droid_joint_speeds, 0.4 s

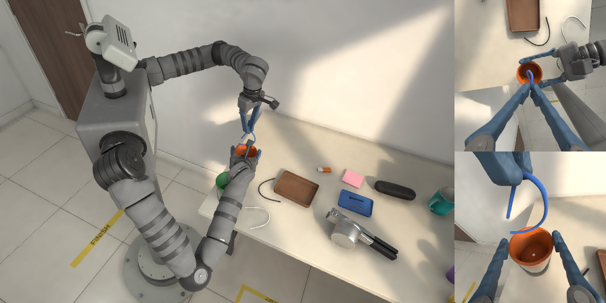R joints 32 40 -47 124 -126 54 -30, 462 18 110, 27 86 -44, 95 -31 -1, 98. L joints 94 19 -76 101 -131 132 -19, 464 20 239, 0 0 -100, -80 -60 0, 2. Camera 249 -767 944, 12 69 -72, 99 -15 2

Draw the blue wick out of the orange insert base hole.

[0.00, 0.00, 0.00, 0.00, 0.00, 0.00, 0.00, 0.29, 0.00, 0.00, 0.00, 0.00, 0.00, 0.00, 0.00, 1.00]
